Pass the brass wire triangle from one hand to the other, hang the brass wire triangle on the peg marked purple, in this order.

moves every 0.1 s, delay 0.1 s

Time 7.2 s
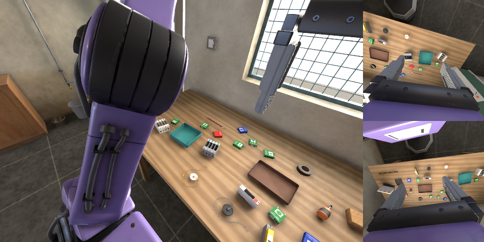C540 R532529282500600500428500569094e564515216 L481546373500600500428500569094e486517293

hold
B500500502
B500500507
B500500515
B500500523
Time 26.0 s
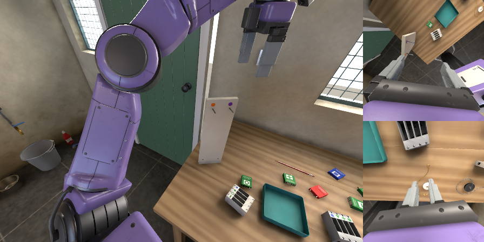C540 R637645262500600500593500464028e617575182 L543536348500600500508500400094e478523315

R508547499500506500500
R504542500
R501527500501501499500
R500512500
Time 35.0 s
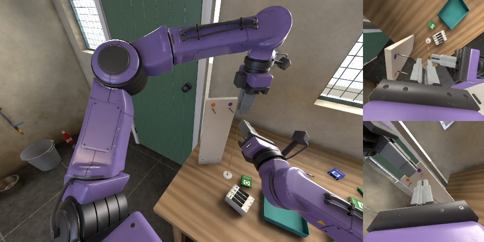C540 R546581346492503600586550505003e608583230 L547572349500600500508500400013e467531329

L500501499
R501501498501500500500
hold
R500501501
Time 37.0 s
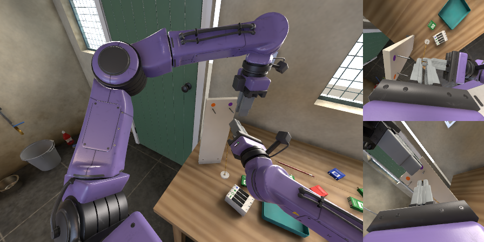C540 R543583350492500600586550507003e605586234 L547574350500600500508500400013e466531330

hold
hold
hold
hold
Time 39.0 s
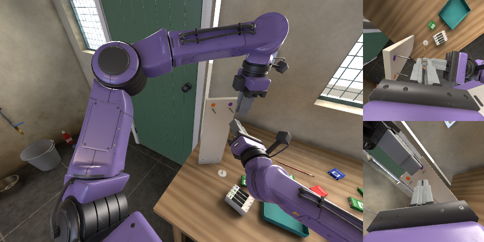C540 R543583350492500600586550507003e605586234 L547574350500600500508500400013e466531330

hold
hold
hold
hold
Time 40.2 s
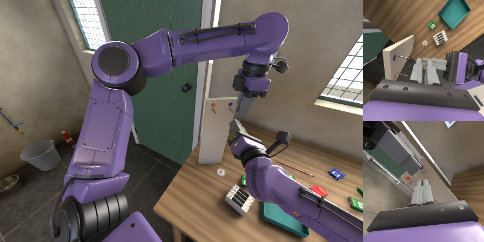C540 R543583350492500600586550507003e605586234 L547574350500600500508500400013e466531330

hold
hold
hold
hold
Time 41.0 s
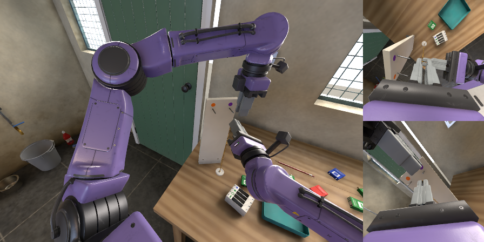C540 R543583350492500600586550507003e605586234 L547574350500600500508500400013e466531330

hold
hold
hold
hold
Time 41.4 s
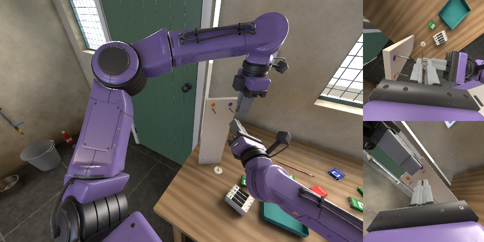C540 R543583350492500600586550507003e605586234 L547574350500600500508500400013e466531330

hold
hold
hold
hold
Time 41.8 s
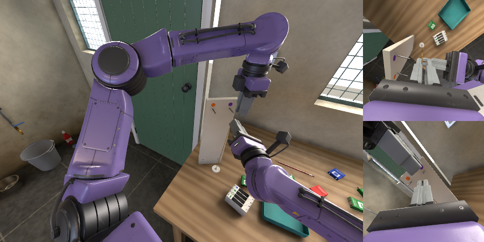C540 R543583350492500600586550507003e605586234 L547574350500600500508500400013e466531330

hold
hold
hold
hold
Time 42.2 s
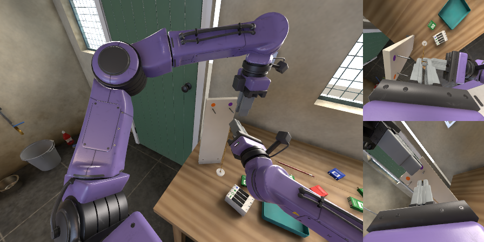C540 R543583350492500600586550507003e605586234 L547574350500600500508500400013e466531330

hold
hold
hold
hold
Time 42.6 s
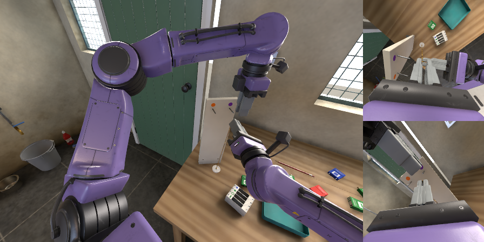C540 R543583350492500600586550507003e605586234 L547574350500600500508500400013e466531330

hold
hold
hold
hold
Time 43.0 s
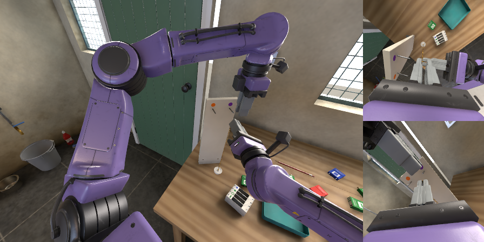C540 R543583350492500600586550507003e605586234 L547574350500600500508500400013e466531330

hold
hold
hold
hold
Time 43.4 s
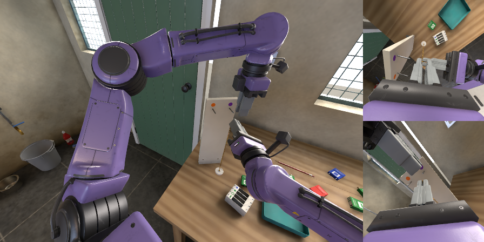C540 R543583350492500600586550507003e605586234 L547574350500600500508500400013e466531330

hold
hold
hold
hold
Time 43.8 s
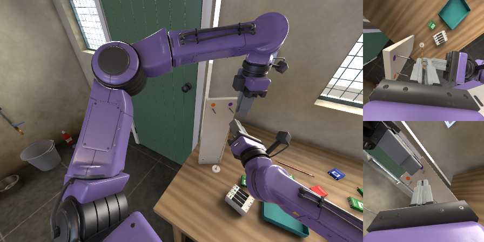C540 R543583350492500600586550507003e605586234 L547574350500600500508500400013e466531330

hold
hold
hold
hold
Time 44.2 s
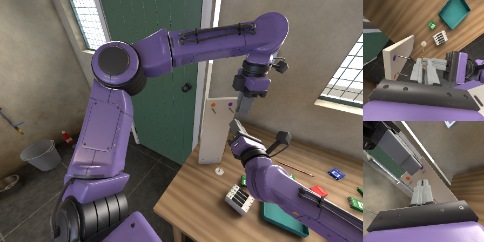C540 R543583350492500600586550507003e605586234 L547574350500600500508500400013e466531330

R491500485492502507500
R483501470484504513500
R476502459478505518500
R475504457476505518500
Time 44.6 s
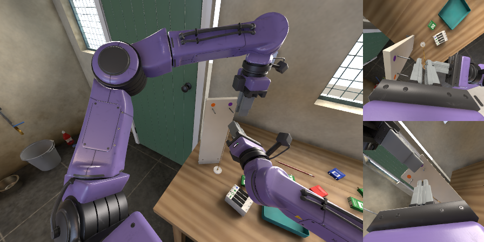C540 R540583345494508600582557500003e605583234 L547574350500600500508500400013e466531330

R476507457476505518500 L500500499
R479510458477505517500
R484515461478506517500
R488519463479507516500
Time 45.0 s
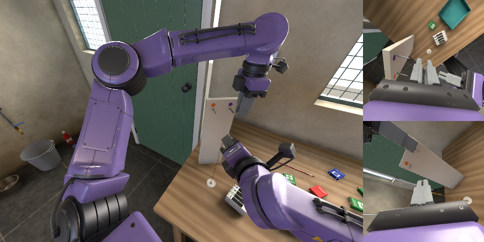C540 R532585330495535594566571477003e605575234 L547574350500600500508500400013e466531330

R495525466480508514500
R502530468481509513500
R511536472481511512500
R519539474480512512500
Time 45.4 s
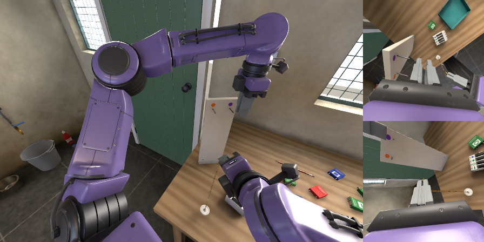C540 R529594317495556583549573453003e606575233 L547574350500600500508500400013e466531330

R528542476479513512500
R536543478479515511500
R542544479479516510500
R545545480478517510500
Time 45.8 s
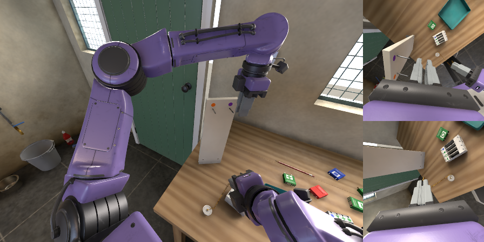C540 R538609308497574567529565429003e610582227 L547574350500600500508500400013e466531330

R546546480478517509500
R545547481478517509500
R544549482479518507500
R542550482479518506500
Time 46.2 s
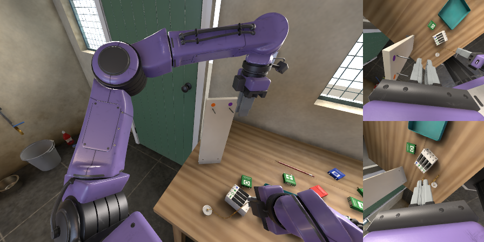C540 R555626300499590544505544410003e614588217 L547574350500600500508500400013e466531330

R539551483479519504500
R537550485480518503500
R534548486482517502500
R530546487485514501500
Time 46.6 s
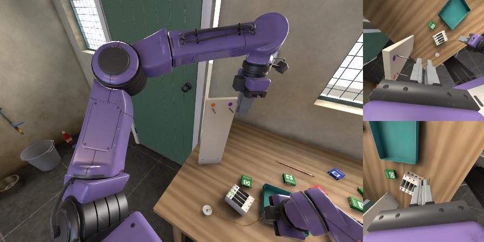C540 R570645294500598519480519404003e615593213 L547574350500600500508500400013e466531330

R525540489488511501500
R520535492492508500500
R515530494495505500500
R511525495497503500500
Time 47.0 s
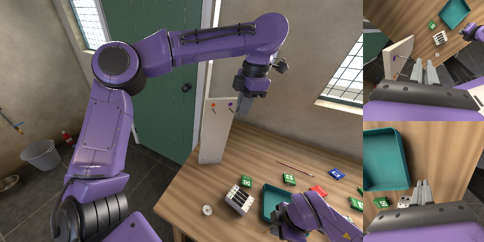C540 R580660290500600503465502406003e614597212 L547574350500600500508500400013e466531330

R507516497
hold
hold
hold
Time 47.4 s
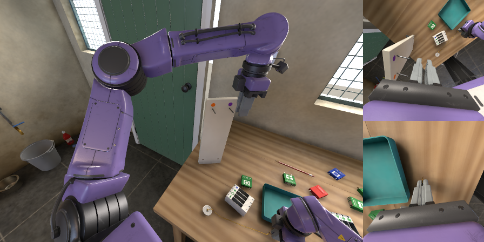C540 R583667289500600500462500407003e613599212 L547574350500600500508500400013e466531330

hold
hold
R499501498
R498502496500500500517
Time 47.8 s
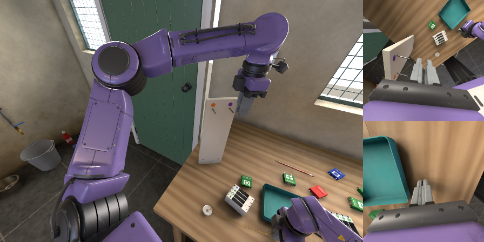C540 R583667289500600500463500407003e613599212 L547574350500600500508500400013e466531330

R498503494
R498502494
R498501494
R497500495
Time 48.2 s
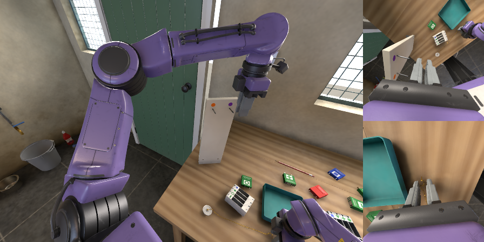C540 R582668287500600500463500407020e614600210 L547574350500600500508500400013e466531330

R495500498
R492500502
R488501506
R485501509
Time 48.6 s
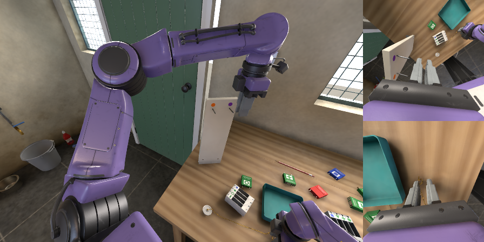C540 R580668286500600500462500407020e614600210 L547574350500600500508500400013e466531330

R485501509
R486501509
R491501506
hold
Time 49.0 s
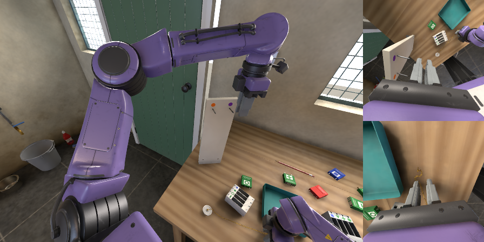C540 R575669289500600500463500407020e612601215 L547574350500600500508500400013e466531330

hold
hold
R502495499500485500500
R504492498500469500497
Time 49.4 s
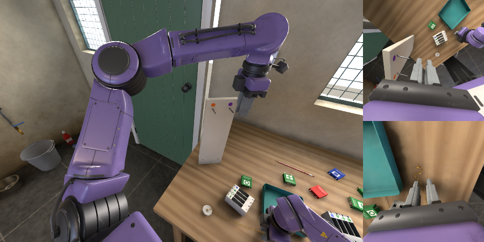C540 R574669290500600500463500407020e612601216 L547574350500600500508500400013e466531330

R507490497500458500500
R507492496500456500500
R508493496500457500500
R509495496500457500500
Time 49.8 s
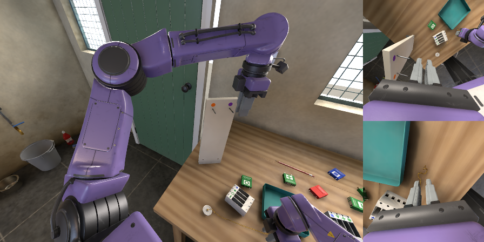C540 R576666289500600500507500400017e613596215 L547574350500600500508500400013e466531330

R510496497500456500500
R510498496500456500497e503490495
R510499496500456500500e503492494
R510499495500457500500
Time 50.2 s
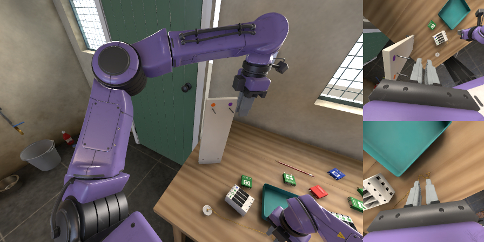C540 R580664288500600500559500419014e615591214 L547574350500600500508500400013e466531330

R510499496500457500500
R510499496500456500500
R509500496500456500500
R509500496500456500503
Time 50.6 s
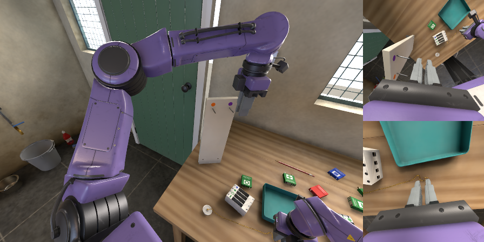C540 R583664286500600500593500463014e615587212 L547573350500600500508500400013e466531330

R509500497500456500500
R509501497500457500494
R508501497500457500500
R508502496500458500500
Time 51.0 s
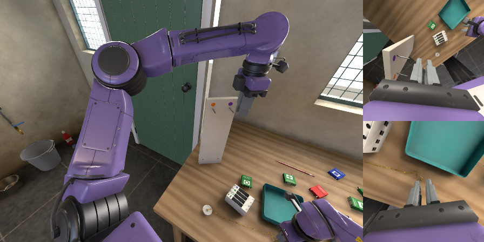C540 R587664285500600500598500518017e616583211 L547573350500600500508500400013e466531330

R507503497500460500500e501497497
R507504497500463500500
R505506498500468500500
R504508499500473500500
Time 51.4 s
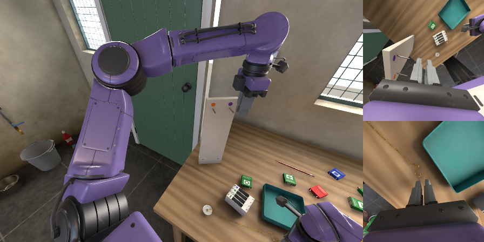C540 R589665284500600500576500565011e616581210 L547573350500600500508500400013e466531330

R502510499500480500500
R500511500500485500500
R499508499500491500500
hold
